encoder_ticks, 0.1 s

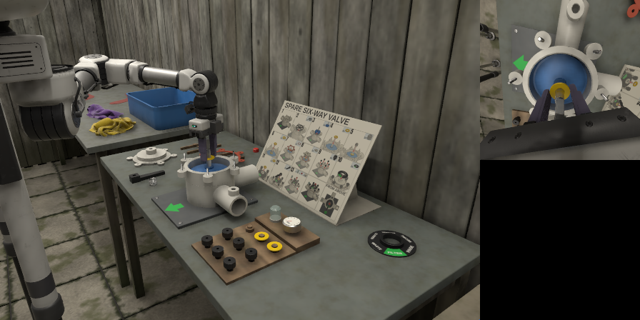R joints -59 99 91 121 83 85 12, 653 -14 915, -1 0 -100, 96 28 -1, 37. Torso joints 636. Base. Camera 50 -892 1310, 60 72 -37, 76 -65 -3
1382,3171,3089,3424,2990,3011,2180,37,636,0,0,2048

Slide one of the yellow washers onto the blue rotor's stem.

1384,3155,3107,3426,3015,3003,2178,26,634,0,0,2048
